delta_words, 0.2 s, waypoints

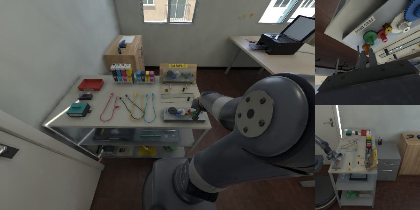R 261 520 406, 19 87 46, -93 0 37, 11. Base. Head 0 50. Camera 594, 0 77 64, 100 0 0

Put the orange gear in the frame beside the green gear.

R down 11 tipaway 0 close 11 B501500500 E503500
